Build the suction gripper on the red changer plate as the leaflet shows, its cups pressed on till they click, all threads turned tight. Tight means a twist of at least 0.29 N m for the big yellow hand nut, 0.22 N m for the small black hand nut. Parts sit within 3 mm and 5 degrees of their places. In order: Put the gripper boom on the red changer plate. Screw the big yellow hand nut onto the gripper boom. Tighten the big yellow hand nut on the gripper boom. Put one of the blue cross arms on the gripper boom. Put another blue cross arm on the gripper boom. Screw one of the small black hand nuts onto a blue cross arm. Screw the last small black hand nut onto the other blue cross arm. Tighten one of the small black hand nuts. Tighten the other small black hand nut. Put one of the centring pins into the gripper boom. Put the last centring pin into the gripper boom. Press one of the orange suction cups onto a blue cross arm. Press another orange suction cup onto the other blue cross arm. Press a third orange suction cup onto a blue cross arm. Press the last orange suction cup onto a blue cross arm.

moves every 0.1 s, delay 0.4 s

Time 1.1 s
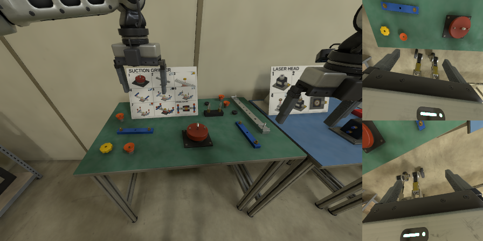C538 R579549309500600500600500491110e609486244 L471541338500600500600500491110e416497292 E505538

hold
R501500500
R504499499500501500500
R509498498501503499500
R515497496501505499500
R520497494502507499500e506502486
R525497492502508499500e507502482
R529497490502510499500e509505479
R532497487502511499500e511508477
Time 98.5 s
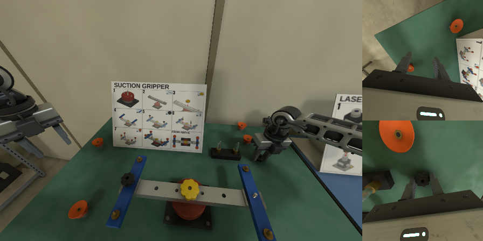C538 R583611325500600500600500503035e618544263 L405573308500600500564500577054e371532245 E505538

R478463472500485500500 L537496488500482499500
R476467468499485500500e504486493 L537496489500482499500e506487517
R474470466499485500500 L537496489499482500500e506482520
R473473464499486500500 L536496489500482500500
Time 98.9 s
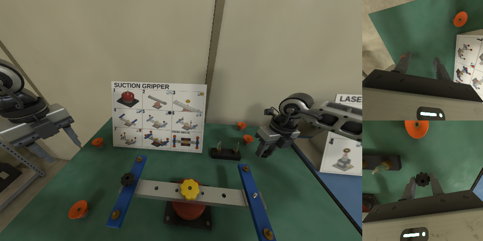C538 R579596320500600500598500518035e620539261 L417572304499600500549500587057e372531248 E505538

R472476463499486501500 L536497488500482499500
R470479462499485501500 L537498488500482499500
R469482461500485500500 L537499488500483499500
R469488460500485500500 L537501489500483500500
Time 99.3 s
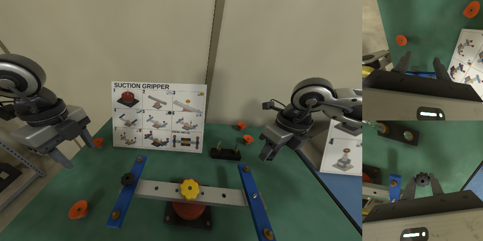C538 R568582307500600501592500539035e622534258 L432571299499600500524500597057e374525256 E505538

R471494461499486500500e492492513 L536503489500482500500e522479529
R479502472499489501500 L535508489500482499500e525481528
R488508485499493501500 L532512490500483499500
R494508494 L522513493499487499500
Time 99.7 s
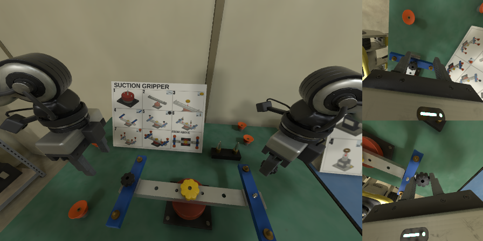C538 R556573290500600501582499558035e621531259 L448570294500600500499500600057e379518267 E505538

R498505499 L510511497500492499500
L503507499500496499500
L500504500500498500500
R500500500500499500500
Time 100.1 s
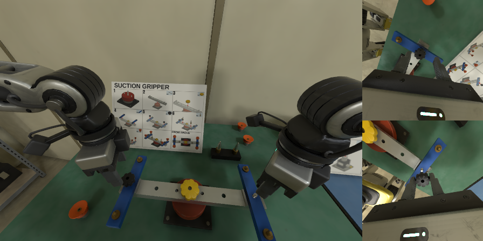C538 R548575280500600500573500569035e618529263 L462574289500600500474500597057e390511279 E505538

L500500500
hold
hold
hold
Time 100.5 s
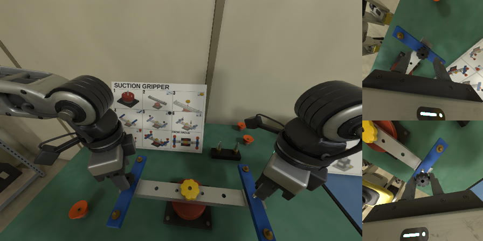C538 R548576280499600500573501569035e618530264 L463577289500600500468500595057e392511282 E505538

R499510501 L500509500
R499519502 L500517500
R499519501500500499500 L500518500
R500513500 L500514500
R500509500 L500509499
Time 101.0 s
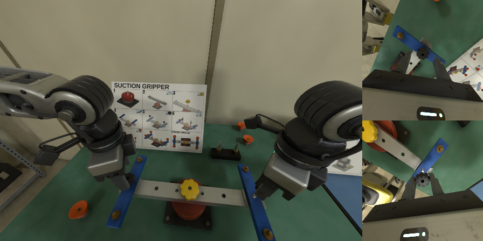C538 R548576280499600500572500569035e618530264 L463577289500600500468500595057e392511282 E505538

R500506500 L500505500
R500505500
R500504500
hold
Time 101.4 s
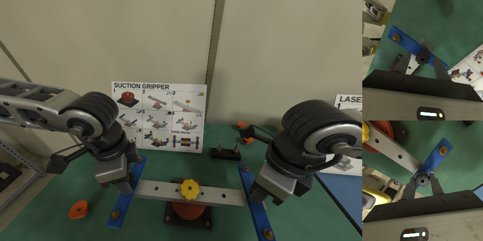C538 R548583280500600500572500569035e618534265 L463584289500600500468500595057e393514284 E505538

hold
L500500500500500500462
hold
hold
hold
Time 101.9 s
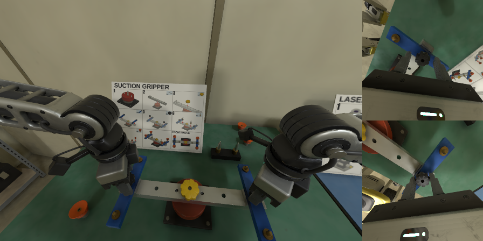C538 R548585281500600500572500569035e618535265 L463585289500600500468500595057e393515284 E505538

R500502500500504500500 L500500500500504500500
R500501500500523500500 L500500500500522500500e500499499
R500501500500544500500 L500500500500542500500
R500500500500555500500e500498500 L500501500500552500500
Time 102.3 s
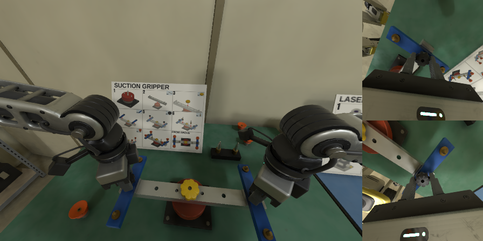C538 R548585281500600500572500569035e618535265 L463585289500600500468500595035e393515284 E505538

R500500500500557500500 L500501500500554500500
R500500500501556500500 L500501500500555500500e501502501
R500500500500556500500 L500501500500555500500
R500500500500556500500e501497500 L500501500500555500500
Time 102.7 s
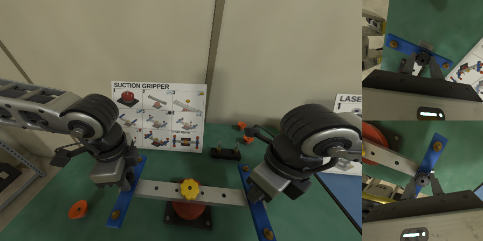C538 R548584281500600500590500543035e618534265 L463584289500600500499500600035e393514284 E505538

R500500500501557500500 L500501500500555500500
R500500500500557500500 L500501500500554500500e500501500
R500500500500556500500 L500501500500554500500
R500500500501556500500 L500501500500555500500
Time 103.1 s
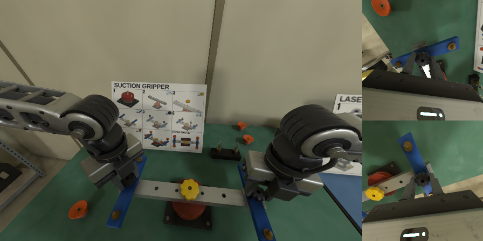C538 R548585281500600500593500463035e618534264 L463585289500600500571500570035e393516284 E505538

R500500500500556500500 L500501500500555500500e501502501
R500500500500556500500 L500501500500555500500
R500500500500557500500e500497501 L500501500500555500500
R500500500500557499500 L501501500500554500500
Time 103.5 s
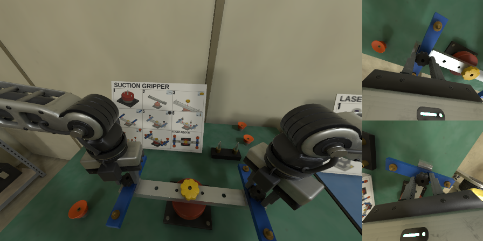C538 R548584281500600500535500406035e618533264 L463584289500600500600500498035e392517284 E505538

R500500500500556499500 L501501500500551500500
R500500500500556500500 L501500500500533500500
R500500500500556500500e500498501
R500500500500556500500
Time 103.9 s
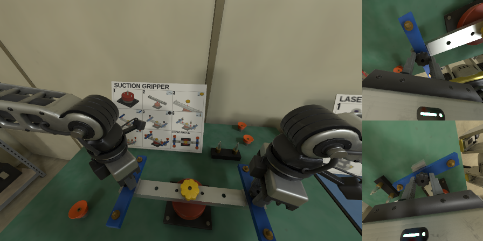C538 R548585281500600500455500411035e618533264 L463585289500600500568500426035e392518285 E505538

R500500500500557500500
R500500500500557500500e499499502
R500500500500556500500
R500500500500556500500
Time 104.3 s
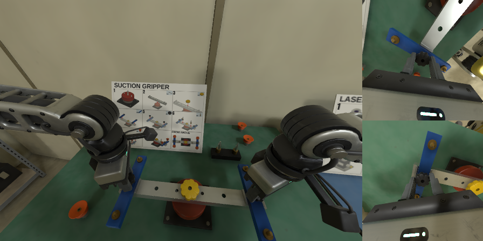C538 R548585281500600500404500472035e618533264 L463585289500600500525500403035e392520285 E505538

R500500500500557500500e499496500
R500500500500557500500
R500500500500552500500
R500500500500533500500
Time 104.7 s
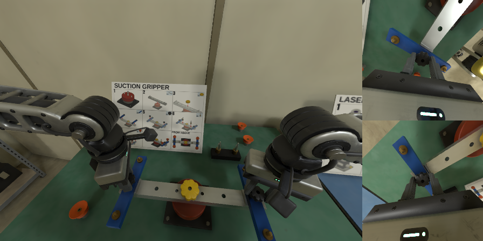C538 R548585281500600500414500552035e618533264 L463585289500600500525500403035e392520285 E505538

R500500500500513500500
hold
hold
R500500500500500500510 L501500500500500500510
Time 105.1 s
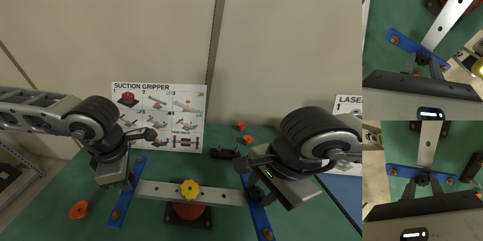C538 R548585281500600500478500598035e618532264 L463585289500600500525500403035e392520285 E505538

R500500500500500500509 L501500500500500500509
hold
hold
R500500500500496500500 L499500500500496500500
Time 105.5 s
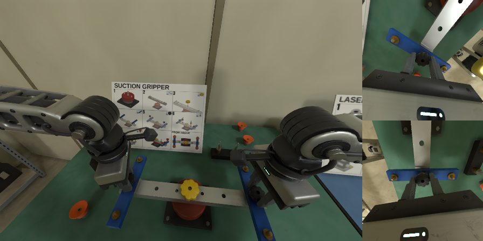C538 R548585281500600500490500599035e618532264 L463585289500600500525500403035e392520285 E505538

R500500500500477500500 L500500500500477500500e501496499
R500500500500457500500 L500500500500456500500
R500500500500447500500e500499500 L500500500500446500500
R500501500500444500500 L500500500500444500500
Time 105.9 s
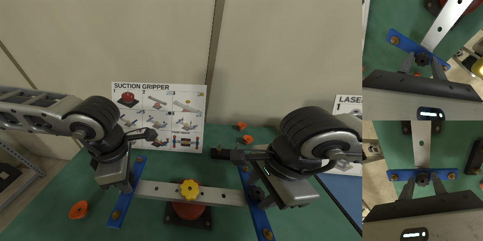C538 R548585281500600500490500599044e618532264 L464585289500600500525500403044e392520285 E505538

R500500500500444500500 L500500500500444500500e499495499
R500500500500444500500 L500500500500444500500
R500500500500444500500 L500500500500444500500
R500500500500444500500e500500500 L500500500500444500500
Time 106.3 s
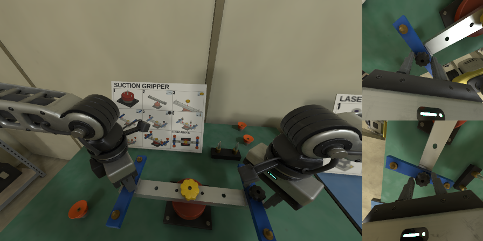C538 R548585281500600500442500581044e618532264 L463585289500600500570500429044e392518285 E505538

R500500500500444500500 L500500500500444500500
R500500500500444500500 L500500500500444500500e501495499
R500500500500444500500 L500500500500444500500
R500500500500444500500e501499500 L500500500500444500500
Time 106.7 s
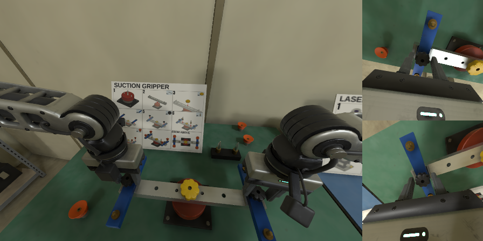C538 R548585281500600500401500512044e618533264 L463585289500600500600500503044e393517285 E505538

R500500500500444500500 L500500500500444500500
R500500500500444500500 L500500500500444500500
R500500500500444500500 L500500500500444500500e501496499
R500500500500444500500 L500500500500444500500
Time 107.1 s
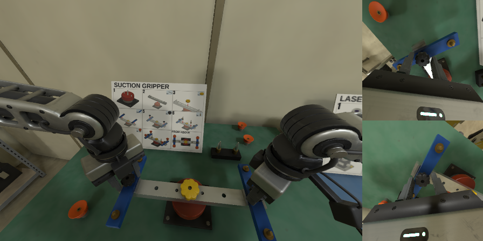C538 R548584281500600500424500436044e618533264 L463584289500600500565500576044e393515284 E505538

R500500500500444500500e500498501 L500500500500444500500
R500500500500444500500 L500500500500444500500
R500500500500444500500 L500500500501444500500e502496500
R500500500500444500500 L500500500500445500500
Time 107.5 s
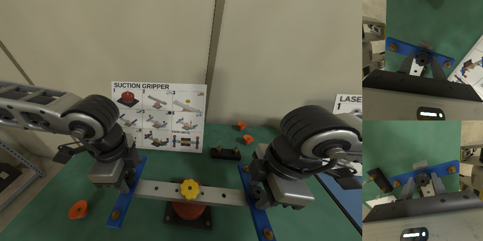C538 R548585281500600500495500400044e618534264 L463585289500600500489500599044e393515284 E505538

R500500500500444500500 L500500500500445500500e501494499
R500500500500444500500 L500500500500444500500
R500500500500444500500 L500500500500444500500
R500500500500444500500e500499501 L500500500500444500500e501496500
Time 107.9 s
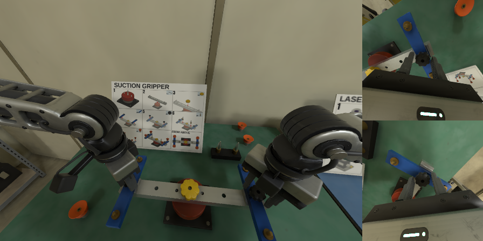C538 R548585281500600500570500429044e618534264 L463585289500600500420500560044e393514284 E505538

R500500500500444499500 L500500500500444500500
R500500500500444499500 L500500500500444500500
R500500500500444500500 L500500500500444500500e501496499
R500500500500448500500 L500500500500448500500
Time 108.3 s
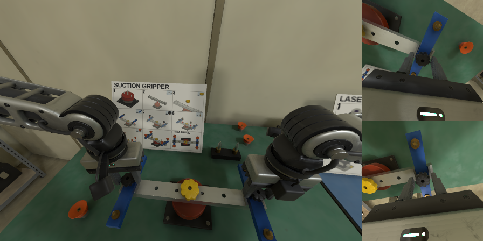C538 R548585281500600500600500503044e618534264 L463585289500600500402500482044e393512284 E505538

R500500500500467500500 L500500500500467500500
R500500500500487500500 L500500500500487500500
hold
hold
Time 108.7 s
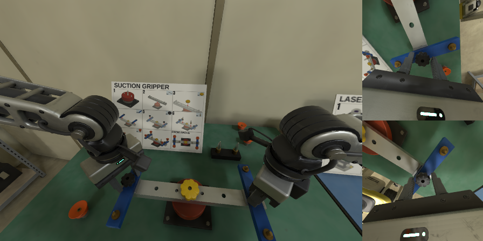C538 R548585281500600500566500575044e618535264 L463585289500600500446500416044e394510283 E505538

R500500500500500500475 L500500500500501500475
hold
hold
hold
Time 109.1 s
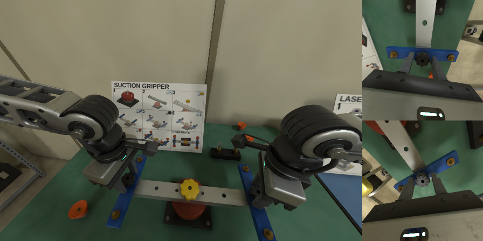C538 R548585281500600500541500591044e618535264 L463585289500600500474500404044e394510283 E505538

R500500500500504500500 L500500500500503500500
R500500500500523500500e500496500 L500500500500522500500
R500500500500544500500 L500500500500544500500
R500500500500554500500 L500500500500554500500
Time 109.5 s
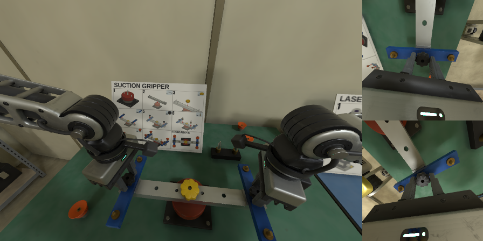C538 R548585281500600500541500591035e618535264 L463585289500600500473500404034e394510283 E505538

R500500500500556500500 L500500500500556500500e500502499
R500500500500556500500e499499501 L500500500500556500500
R500500500500556500500 L500500500500556500500
R500500500500556500500 L500500500500556500500
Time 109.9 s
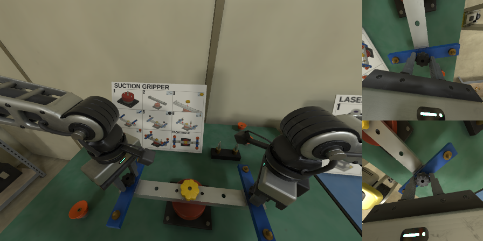C538 R548585281500600500568500573035e618535264 L463585289500600500444500417034e394511284 E505538

R500500500500556500500e501498500 L500500500500556500500
R500500500500556500500 L500500500500556500500
R500500500500556500500 L500500500500556500500e502502501
R500500500500556500500 L500500500500556500500
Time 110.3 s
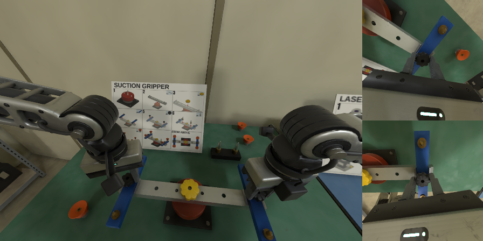C538 R548585281500600500600500501035e618534264 L463585289500600500401500484034e393512284 E505538

R500500500500556500500 L500500500500556500500
R500500500500557500500e500498499 L500500500500556500500e502502501
R500500500500557500500 L501500500500556500500
R500501500500556500500 L501500500500556500500
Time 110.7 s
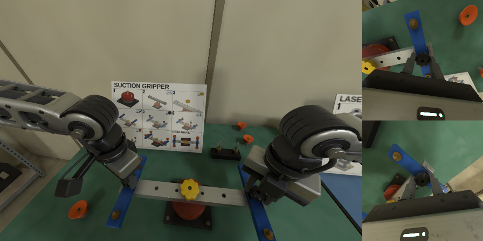C538 R548585281500600500569500427035e618534264 L463585289500600500421500562034e393514284 E505538

R500500500501556500500 L501500500501556500500e501502501
R500500500501556500500 L500500500501556500500
R500500500500556500500e500497501 L501500500500557500500
R500500500500556500500 L501500500500556500500
